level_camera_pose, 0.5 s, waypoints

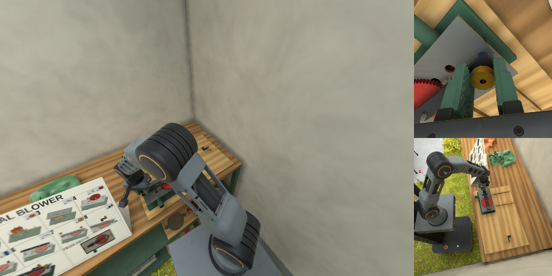R -304 628 318, 1 100 1, -100 1 -6, 25. Base. Camera 737, 0 67 74, 100 0 0
R424657330501600501400501494025 B500500500

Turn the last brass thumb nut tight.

R424657329500600501405500532035
